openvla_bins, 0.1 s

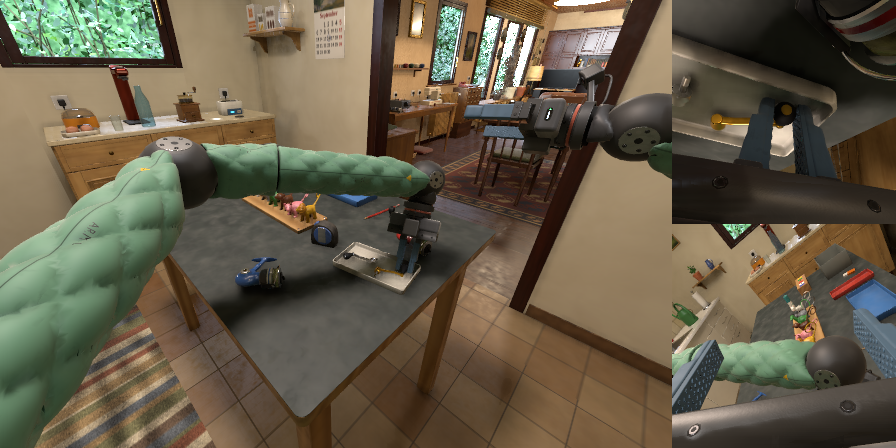R 272 -188 516, -71 -27 65, 67 2 74, 110. L 164 100 664, -20 98 9, 89 22 -41, 17. Camera 429, 0 -88 -48

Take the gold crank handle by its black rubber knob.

128 128 128 128 128 128 255 127 123 127 128 128 128 0
